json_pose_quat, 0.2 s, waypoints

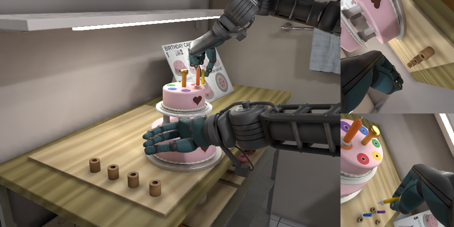R 531 -164 1082, -2 -34 -94, 100 -5 -1, 2, tips 15 29 124, 17 49 125, 6 44 67, -10 41 59. L 656 197 993, 96 17 -23, -12 96 25, 0, tips 14 -42 124, 21 -52 126, 4 -51 125, -13 -51 122. Base. Camera 596 780 1288, 3 -94 -34, -100 -3 0
{"right": {"position": [0.531, -0.164, 1.082], "rotation": [0.117, 0.714, 0.679, -0.127], "gripper": 0.002, "thumb": [0.015, 0.029, 0.124], "index": [0.017, 0.049, 0.125], "middle": [0.006, 0.044, 0.067], "ring": [-0.010, 0.041, 0.059]}, "left": {"position": [0.656, 0.197, 0.993], "rotation": [0.606, 0.030, 0.783, 0.134], "gripper": 0.000, "thumb": [0.014, -0.042, 0.124], "index": [0.021, -0.052, 0.126], "middle": [0.004, -0.051, 0.125], "ring": [-0.013, -0.051, 0.122]}, "base": [0.000, 0.000, 0.000]}

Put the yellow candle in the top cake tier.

{"right": {"position": [0.555, -0.127, 1.119], "rotation": [0.128, 0.665, 0.727, -0.115], "gripper": 0.000, "thumb": [0.016, 0.036, 0.123], "index": [0.017, 0.046, 0.124]}, "left": {"position": [0.656, 0.197, 0.994], "thumb": [0.014, -0.045, 0.123], "index": [0.022, -0.049, 0.125]}}
